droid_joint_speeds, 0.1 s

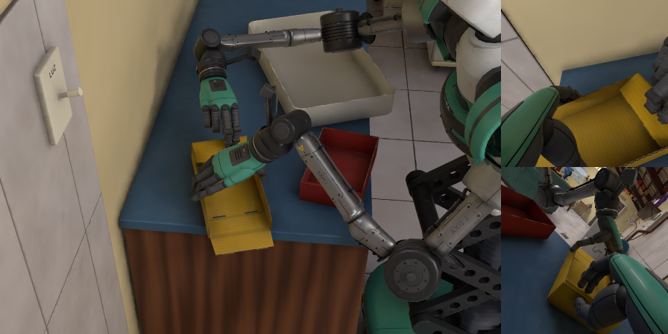R joints 73 31 -49 65 116 -84 -80, 582 -80 45, -6 41 -91, -20 89 42, 14, tips 17 36 120, 22 66 123, 6 65 122, -9 40 62, -21 39 56. L joints 49 19 -33 111 19 -89 59, 582 48 43, 6 -34 -94, -98 -20 1, 96, tips 12 20 117, 20 -113 120, 4 -112 122, -12 -116 116, -31 -124 84. Torso joints 147. Base. Camera 554 1113 981, -1 -76 -65, -100 2 -1

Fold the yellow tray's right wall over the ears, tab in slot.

[0.04, 0.17, -0.17, 0.56, -0.52, 0.36, 0.23, 1.00, -0.008, -0.033, 0.007, -0.003, 0.021, -0.005, 0.000, 0.017, 0.005, -0.009, 0.000, -0.016, 0.000, 0.000, 0.000, 0.00, 0.00, 0.00, -0.01, 0.00, 0.01, 0.00, 0.00, 0.000, 0.000, 0.000, 0.000, 0.000, 0.000, 0.000, 0.000, 0.000, 0.000, 0.000, 0.000, 0.000, 0.000, 0.000, 0.000, 0.000, -0.002, -0.01]
